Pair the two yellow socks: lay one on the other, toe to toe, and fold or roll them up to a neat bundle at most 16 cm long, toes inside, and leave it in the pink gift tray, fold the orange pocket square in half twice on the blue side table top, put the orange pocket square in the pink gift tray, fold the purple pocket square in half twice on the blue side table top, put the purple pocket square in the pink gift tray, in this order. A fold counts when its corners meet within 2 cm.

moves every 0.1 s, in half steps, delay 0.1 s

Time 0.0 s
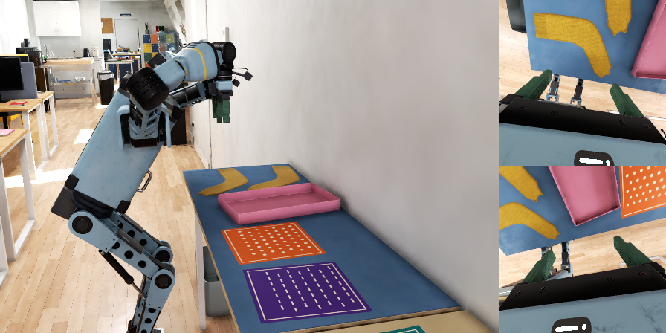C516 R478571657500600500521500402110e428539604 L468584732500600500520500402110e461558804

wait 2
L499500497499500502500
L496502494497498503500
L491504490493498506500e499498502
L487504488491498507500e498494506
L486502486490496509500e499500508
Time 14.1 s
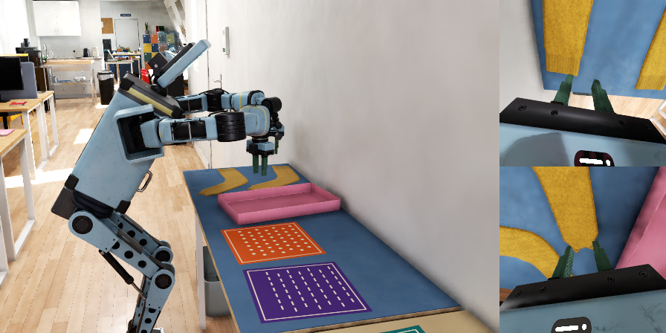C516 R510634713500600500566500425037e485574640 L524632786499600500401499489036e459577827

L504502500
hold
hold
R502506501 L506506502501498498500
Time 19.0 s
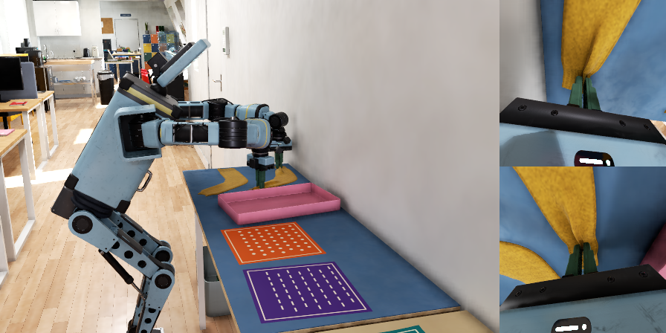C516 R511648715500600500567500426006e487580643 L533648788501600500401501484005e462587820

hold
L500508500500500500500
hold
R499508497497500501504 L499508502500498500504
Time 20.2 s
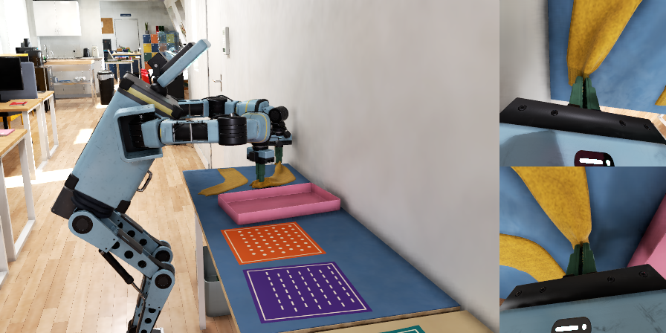C516 R510640715500600499567499426004e486577642 L532640788500600500401500484004e462583820

R479442483499494502500e489468480 L463442485500492500500e488464530
R472448478500490500500e486470477 L448448479499490502500e484466534
R464456472500488500500e481478466 L436454476499490502500e480470539
R461458469499488502500 L431458474499488502500e480472537
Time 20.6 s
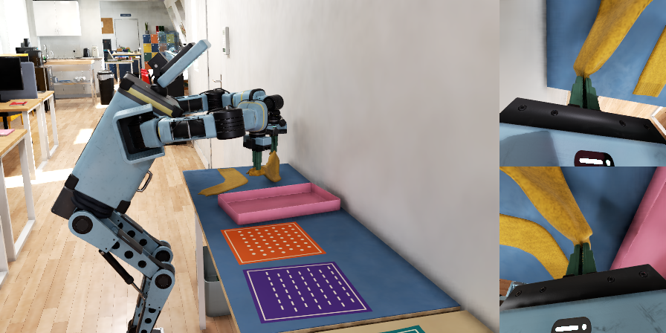C516 R506627712500600499571499429004e484571638 L525627785500600500402501479004e460576826

R462460467499486502500 L430458471499488502500
R460464471500486500500 L430464471499488502500
R459472475500490500500 L432472477499490502500
R458490481499492502500 L436490483499492502500
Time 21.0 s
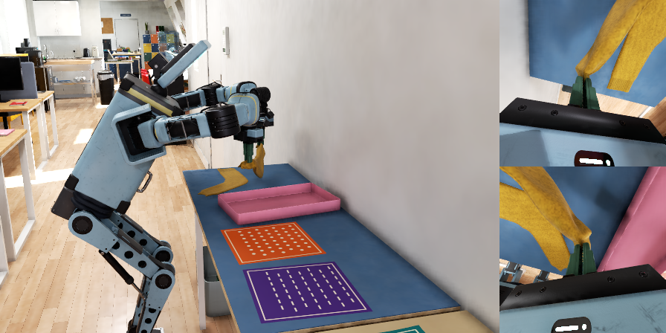C516 R498619705500600499577499437004e479567630 L510619779500600500404501471004e455570834

R458506487499494502500 L442508489499494502500
R455526495499496502500e494504489 L446528495e484504528
R454542501e499510493 L450540501500498500500
R455548505e503512499 L454546503
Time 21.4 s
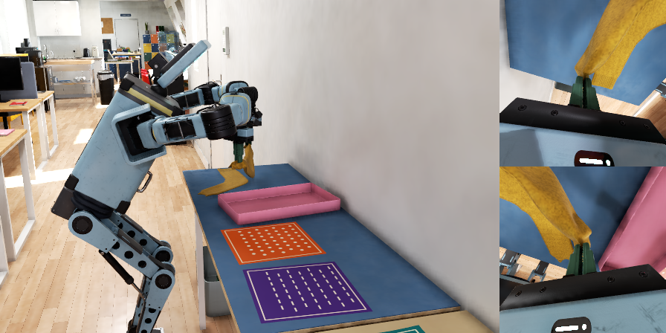C516 R487621702500600499580500440004e477568626 L495621777500600500406500466004e451571841

R457548506e506518502 L457550504
R459546505e506516502 L459548505
R460546503e506518502 L459546505
R464540505 L464540505
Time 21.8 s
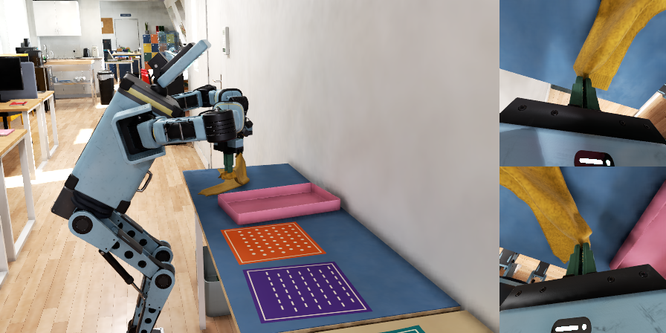C516 R479630703499600499580500440004e478571626 L487630777500600500406500466004e449574845

R464540505 L464540503499500502500
R466538504 L466538504
R466540504501500498500 L466540504
R471536503 L471536503
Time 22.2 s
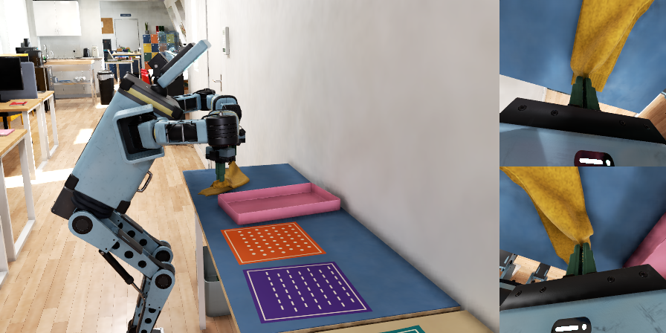C516 R471639704499600499580500440004e479575628 L479639778500600500406500466004e447579848

R472532504 L473532502
R480522502 L480524502
R487516501 L486516503
R494508500 L491508501
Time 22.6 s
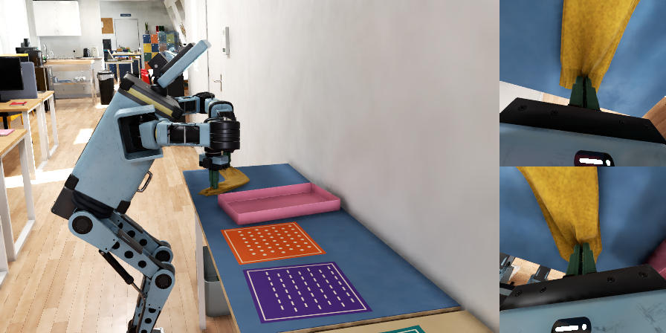C516 R465646704500600499580499440004e481579630 L473646779500600500406500466004e445583850

hold
R500500500
hold
R500500500500498500532 L502500501500500500532
hold
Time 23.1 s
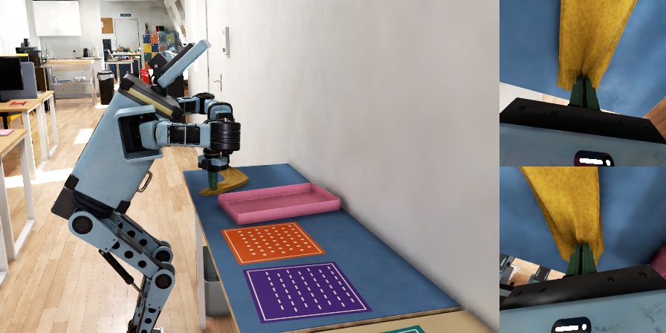C516 R464647704500600499580499440004e481580631 L472647779500600500406500466004e445583851

R500498500500500500500 L500498500
R500494500 L500494500
R500490500 L500490500
R500480500 L500480500
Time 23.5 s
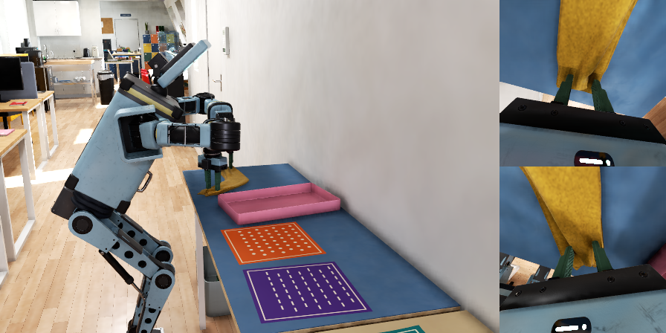C516 R464646704500600499581499441036e481579631 L473646779500600500406500466036e445583851

R502468501 L499468502
R504460506500508500500 L502458512500496500500
R507460514500516500500 L503452525500490500500e479468520
R516468524500528500500 L502454548500480500500
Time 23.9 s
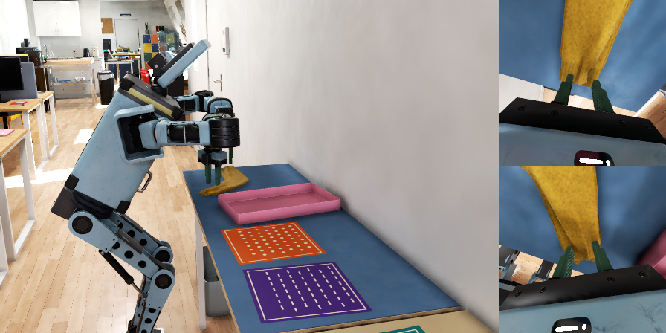C516 R465640705500600499579500439036e481576630 L473640780500600500406500465036e444580852

R523478533500542500500 L504456571500472500500
R527486541500552500500 L506460587500466500500
R532490548501556498500e516484541 L508460598502462501500e465492529
R534494548501560498500 L505462604502460501500e430486545
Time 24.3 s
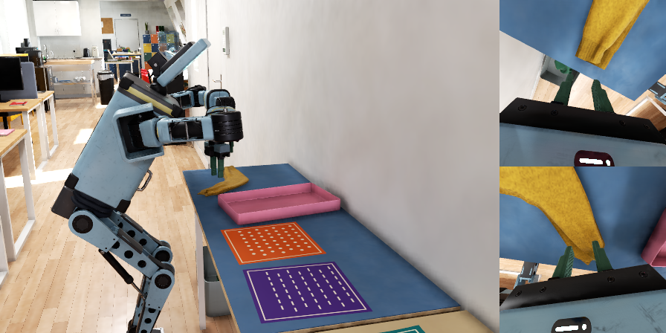C516 R469634712499600499558500419036e483572636 L473630794500600500415500448036e434575860

R535492547501562498500 L505460606498458499500
R532490548501560498500 L504462597501462498500
R532494548501560498500 L503472583502468501500
R532496543501556498500 L505476562502476501500
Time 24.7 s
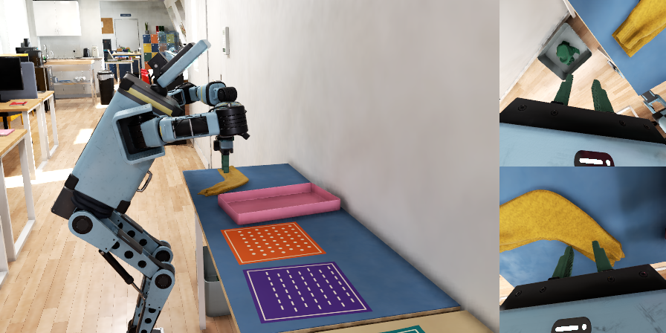C516 R476633722500600500517500401036e487570646 L474622816500600500434500425036e419573869

R525496538501548498500 L504484543500484500500
R518496529501536498500 L502492522500492500500
R514496519500524500500
R507498509500514500500
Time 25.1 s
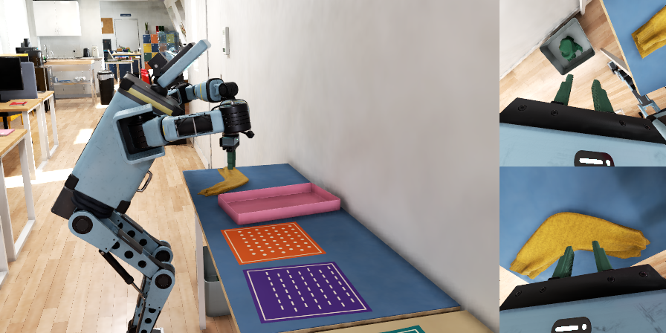C516 R482632730500600500481500402036e489569654 L475618826500600500445500417036e414573871

R503500503e499492502
hold
hold
R498510499500500500524
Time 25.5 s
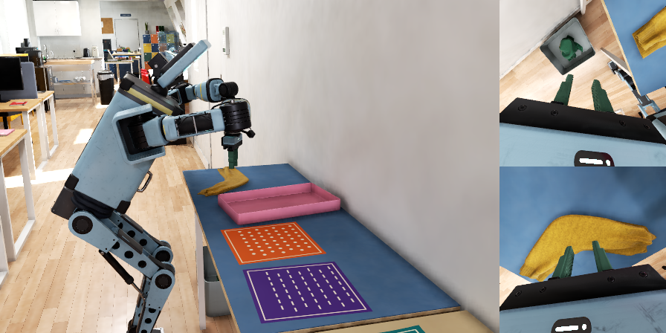C516 R483631732500600500474500403036e489568655 L475618826500600500445500417036e414574871

R496522498
R494538500500502500500
R492548499500504500500
R492552499502506501500
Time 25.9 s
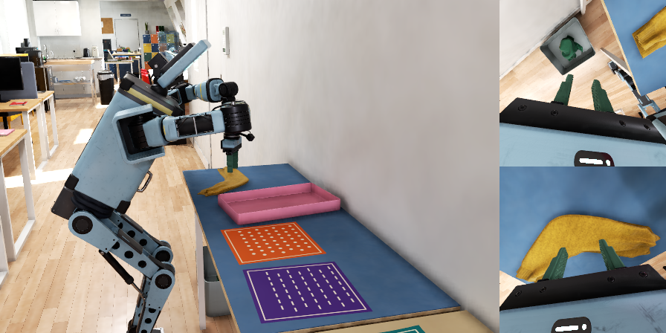C516 R482636731500600500474500404060e489570655 L475618826500600500445500417036e414574871

R494548500
R496538498500502500500
R498526499 L500500500500498500500
R498516499
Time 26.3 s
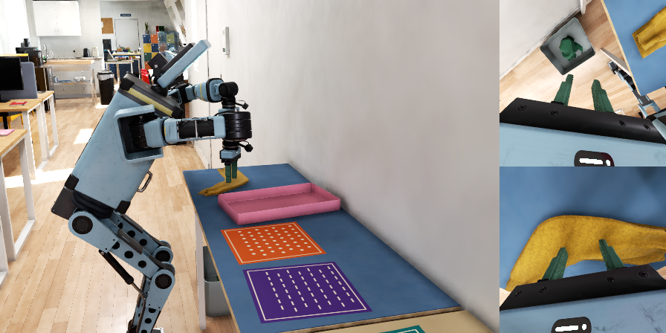C516 R481646731500600500471500404060e490576656 L475618826500600500445500417036e414574871

R500510500
Re500494500
hold
hold
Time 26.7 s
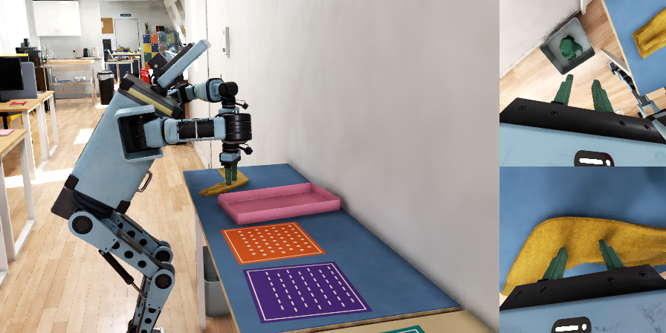C516 R481648731500600501471501404060e490576656 L475618826500600500445500416036e414573871

hold
R500504500500500500493
R497504501
hold
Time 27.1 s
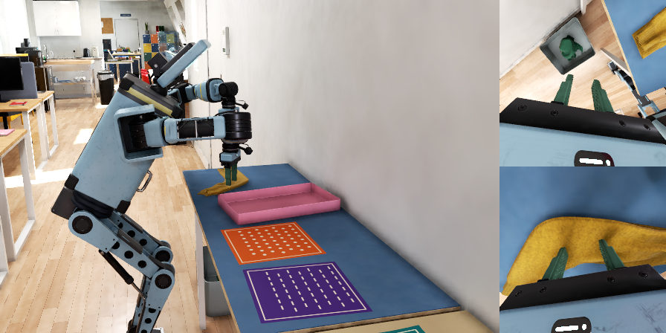C516 R481648731500600501471501404054e490577656 L475618826500600500445500416036e414573871

R500504500498500499493
hold
R498504499499500502493
hold
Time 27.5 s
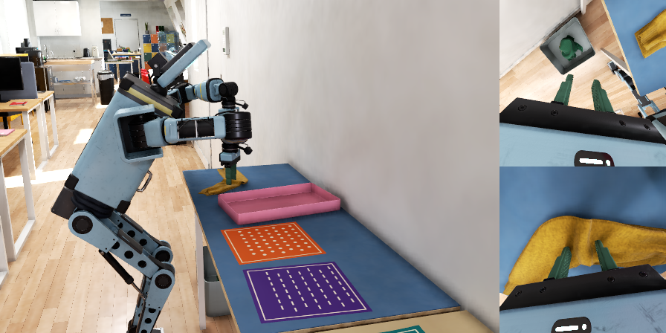C516 R481648732501600500471500404040e490576656 L475618826500600500445500416036e414573871

R501504498500500500493
hold
R498504499500500500493
hold
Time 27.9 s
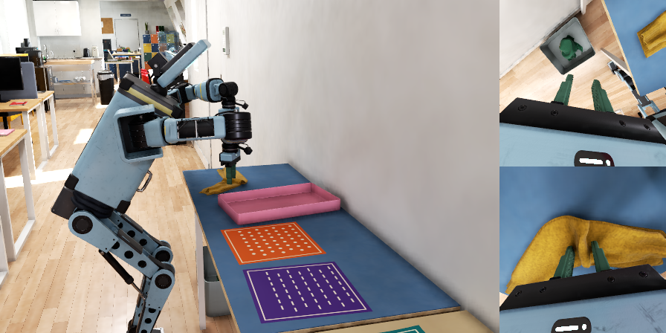C516 R481648731500600501471501404026e490577656 L475618826500600500445500416036e414573871

R501504498499500502493
hold
R498504499500500500493
R500504500
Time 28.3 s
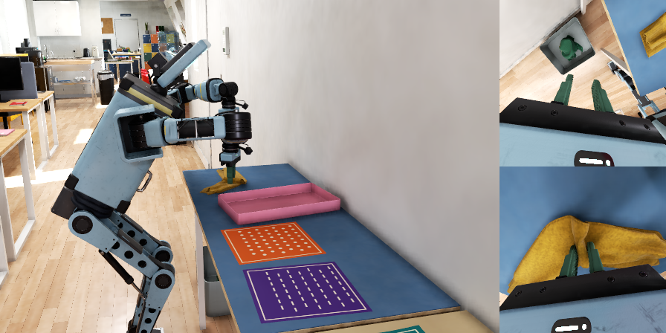C516 R481648731500600501470501404013e490577656 L475618826500600500445500416036e414573871

R501504498500500500496
hold
R500504500499500502497
hold
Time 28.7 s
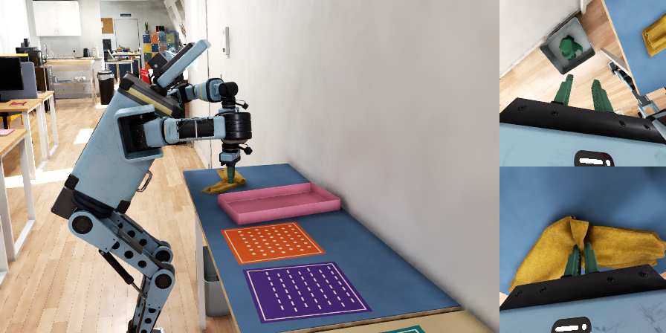C516 R481648731500600501470501404007e490577656 L475618826500600500445500416036e414573871

hold
R500496500498498499500
R499486502498494499497
R500470506500490500500
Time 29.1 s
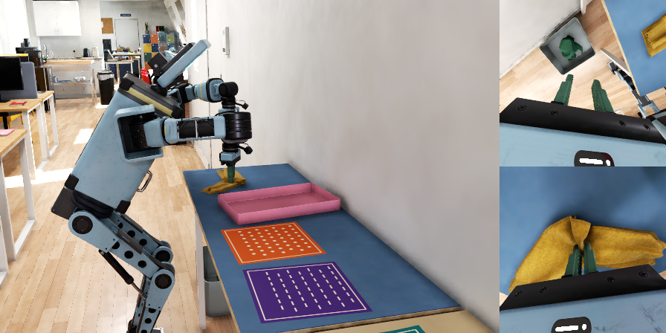C516 R481647731500600500471500404006e490576656 L475618826500600500445500416036e414573871

R499454508500488500500
R498440510500486500500
R497432512500484500500
R498428516500482500500e495462513
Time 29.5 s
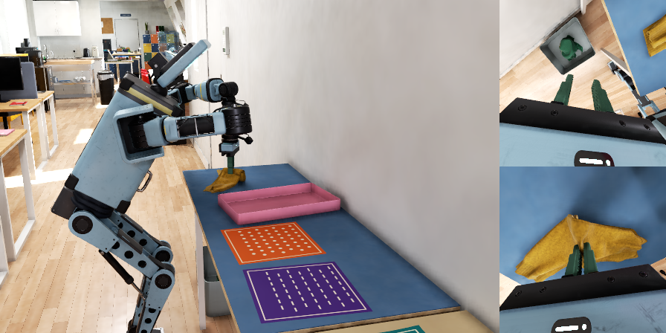C516 R480637733500600500481500402006e490572657 L475618826500600500445500416036e414573871

R495430522500482500500e494458519
R494430532502482501500
R492430540504480502500
R489432547504480500500
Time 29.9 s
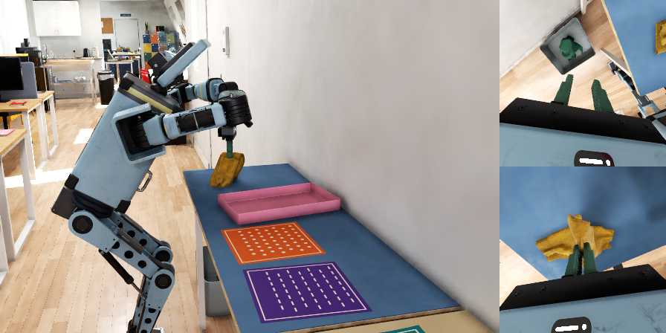C516 R479621739500600501494501400006e489564661 L475618826500600500445500416036e414573871

R489432554504482500500
R487434557506482500500
R487434557506482500500
R487436553506482500500e487470547
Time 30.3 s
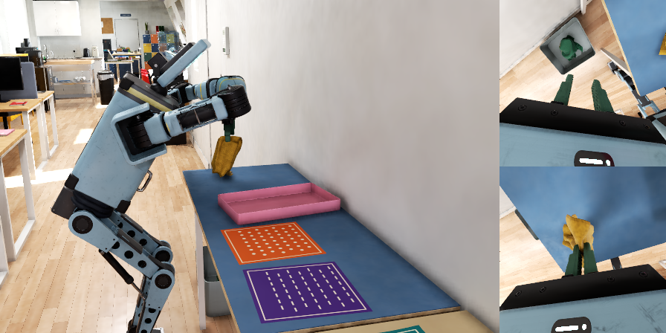C516 R476606751500600505508505400006e488558670 L475618826500600500445500416036e414573871

R489442547506482500500e489476539
R494462530508484501500e493486517
R499488508510488502500e501502492
R506516481512494503500
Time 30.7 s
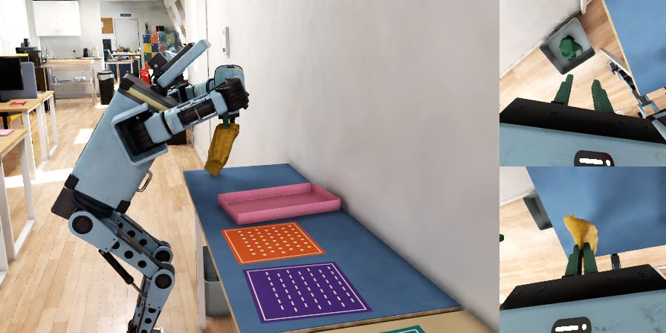C516 R474596759498599510520510403006e486553677 L475618826500600500445500416036e414573871

R510538461514496503500
R512550449514498503500
R512556444514500503500
R512558444514500503500
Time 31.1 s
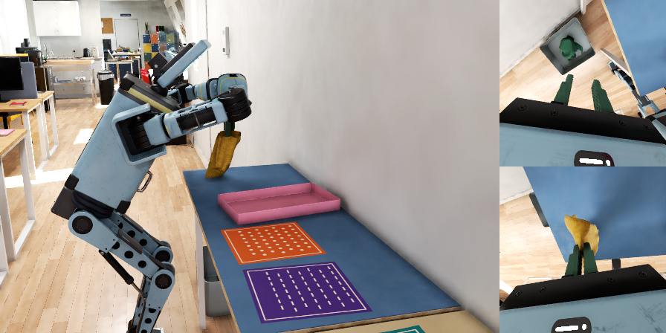C516 R477604750496598520522520405006e488560665 L475618826500600500445500416036e414573871

R511558446514500503500
R510556448512500503500
R510556448512500503500e484540422
R510556448512498503500
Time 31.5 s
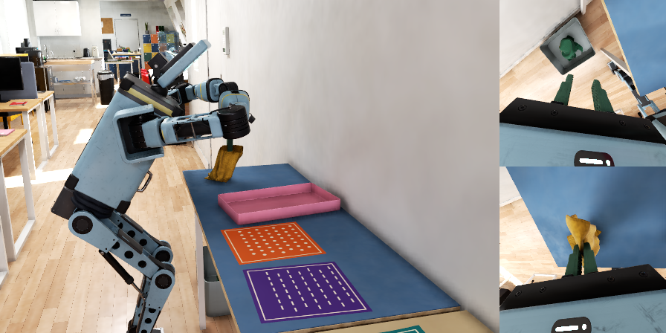C516 R479617739494595529521530407006e488571648 L475618826500600500445500416036e414573871

R510554450512498503500
R511552453511500505500
R510548454509500504500
R509542456508500501500
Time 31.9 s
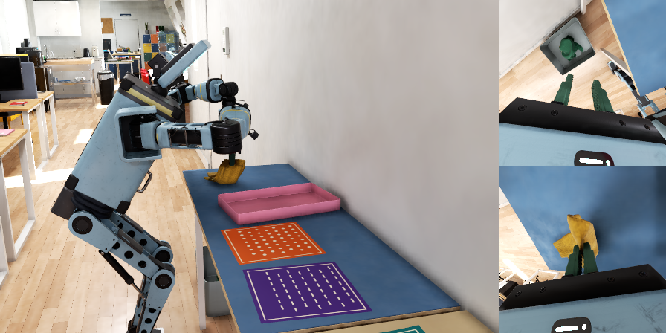C516 R482628728491592537521538410006e482581632 L475618826500600500445500416036e414574871

R508540460506500500500
R508538460506500502500
R509534463506500502500
R509534463
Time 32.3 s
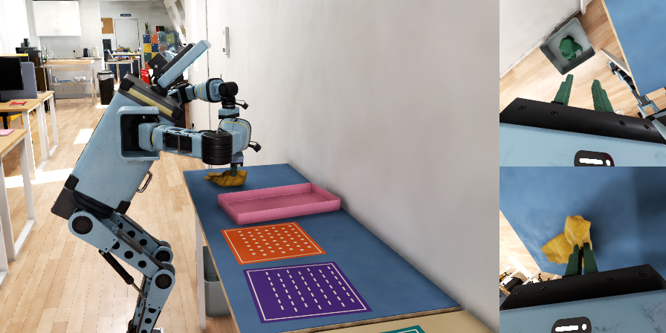C516 R484637719491590542520543412006e475587621 L475618826500600500445500416036e414574871

R507534462504500500500
R507530466504500500500
R507526473504500502500
R504520480
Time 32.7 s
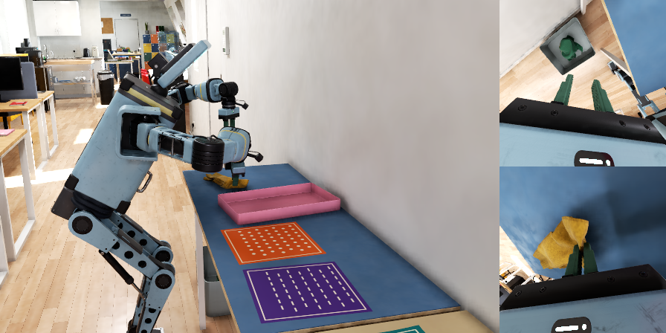C516 R486644711490589545520546413006e468591613 L475618826500600500445500416036e414574871

R503512486502500501500
Re495494496
R501502498
hold
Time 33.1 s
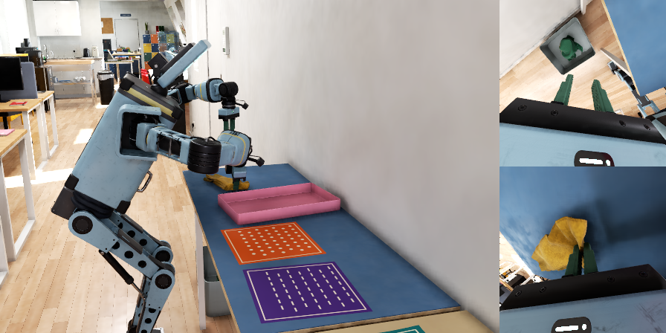C516 R486646709490589545520546414006e466591611 L475618826500600500445500416036e414574871

hold
hold
R500498500500500500524
R500496500
R501494498496500498500
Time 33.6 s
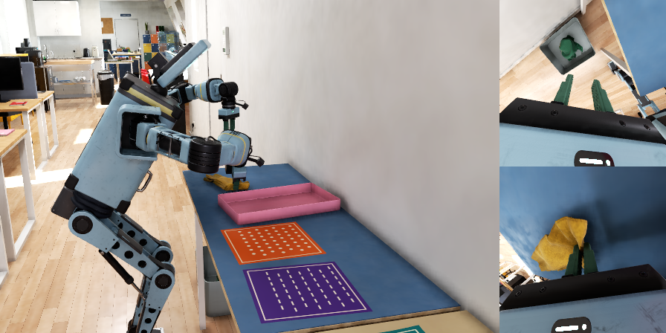C516 R486646709490589545520546414009e466591611 L475618826500600500445500416036e414573871

R502490494488500497500
R502482494478500495500
R501472498470500494500
R498464514466500493500
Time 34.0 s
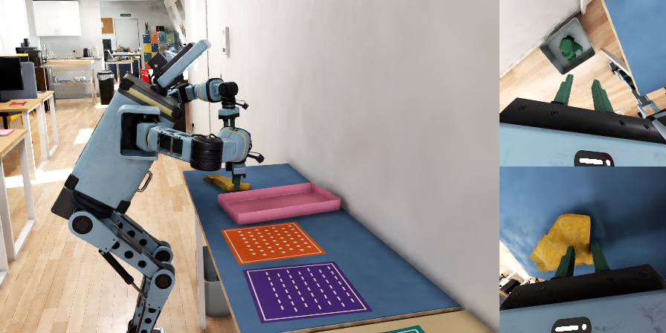C516 R486644708492592537521538410030e469589614 L475618826500600500445500416036e414573871

R494460536467498491500
R487462564471498492500e567456605
R482464586474500494500
R481468589478500495500
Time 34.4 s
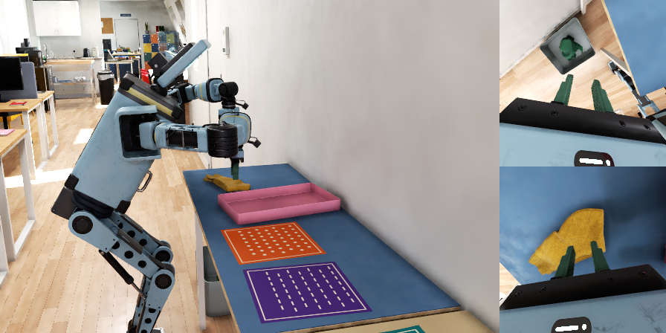C516 R485636716497599515523515404030e481581630 L475618826500600500445500416036e414573871

R481472583484500496500
R486480561490500498500
R491488537494500500500
R495494517
